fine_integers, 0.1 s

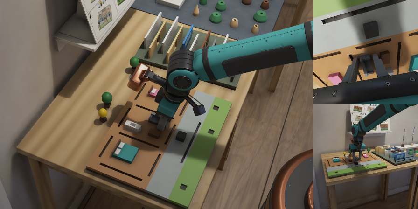R 705 -29 798, 17 -2 -99, 32 95 4, 36. Camera 702 811 1830, 2 -66 -75, -99 -9 5
70489,-2870,79771,4832,29323,122,3624

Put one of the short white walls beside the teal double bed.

70398,-2915,80945,4845,29319,138,3624
